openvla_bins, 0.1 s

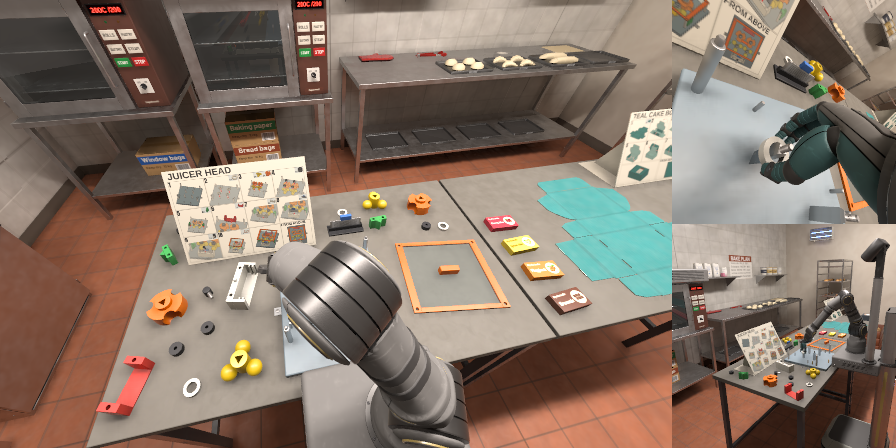R -66 152 735, 2 70 72, 48 -64 61, 30, tips 13 16 105, 18 59 105, 3 59 105. Base. Head -12 47. Camera 713, 0 -68 -73

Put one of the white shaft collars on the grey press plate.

128 133 133 128 128 128 49 128 128 128 128 128 128 128 128 128 128 128 128 128 128
